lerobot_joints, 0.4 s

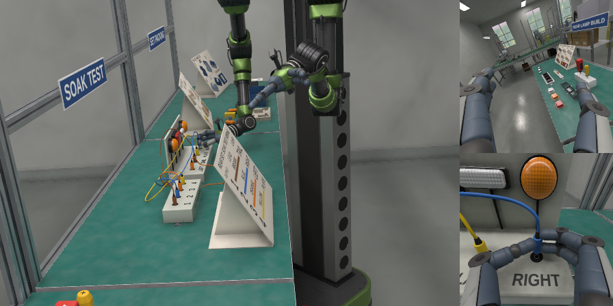R joints -47 -53 80 59 62 68, 176 -440 873, 70 -70 -18, -69 -72 12, 4, tips 0 -9 125, 12 12 130, -12 12 130. L joints 31 0 131 34 -68 46, 571 463 1278, 81 58 -7, 50 -75 -43, 126, tips 0 75 145, 12 -74 147, -12 -74 147. Torso joints 758. Base. Camera 1466 1337 1556, -60 -73 -32, -75 66 -9
{"right_j1.pos": -46.8, "right_j2.pos": -53.0, "right_j3.pos": 79.7, "right_j4.pos": 59.1, "right_j5.pos": 62.1, "right_j6.pos": 68.3, "right_grip.pos": 3, "right_thumb_x.pos": 0.0, "right_thumb_y.pos": -8.8, "right_thumb_z.pos": 125.2, "right_index_x.pos": 11.5, "right_index_y.pos": 12.2, "right_index_z.pos": 129.7, "right_middle_x.pos": -11.5, "right_middle_y.pos": 12.1, "right_middle_z.pos": 130.3, "left_j1.pos": 31.3, "left_j2.pos": 0.2, "left_j3.pos": 131.3, "left_j4.pos": 34.3, "left_j5.pos": -68.4, "left_j6.pos": 45.9, "left_grip.pos": 100, "left_thumb_x.pos": 0.0, "left_thumb_y.pos": 75.2, "left_thumb_z.pos": 145.4, "left_index_x.pos": 11.5, "left_index_y.pos": -74.1, "left_index_z.pos": 146.5, "left_middle_x.pos": -11.5, "left_middle_y.pos": -74.1, "left_middle_z.pos": 146.5, "t1.pos": 757.7, "forward.pos": 0.0, "left.pos": 0.0, "turn_left.pos": 0.0}

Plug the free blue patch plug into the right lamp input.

{"right_j1.pos": -46.6, "right_j2.pos": -50.9, "right_j3.pos": 75.9, "right_j4.pos": 58.2, "right_j5.pos": 62.9, "right_j6.pos": 70.0, "right_grip.pos": 0, "right_thumb_x.pos": 0.0, "right_thumb_y.pos": 6.8, "right_thumb_z.pos": 114.5, "right_index_x.pos": 11.5, "right_index_y.pos": -2.4, "right_index_z.pos": 120.8, "right_middle_x.pos": -11.5, "right_middle_y.pos": -3.6, "right_middle_z.pos": 120.6, "left_j1.pos": 31.2, "left_j2.pos": 0.2, "left_j3.pos": 131.3, "left_j4.pos": 34.3, "left_j5.pos": -68.4, "left_j6.pos": 45.9, "left_grip.pos": 100, "left_thumb_x.pos": 0.0, "left_thumb_y.pos": 75.2, "left_thumb_z.pos": 145.4, "left_index_x.pos": 11.5, "left_index_y.pos": -74.1, "left_index_z.pos": 146.5, "left_middle_x.pos": -11.5, "left_middle_y.pos": -74.1, "left_middle_z.pos": 146.5, "t1.pos": 757.7, "forward.pos": -0.1, "left.pos": 0.1, "turn_left.pos": 0.0}
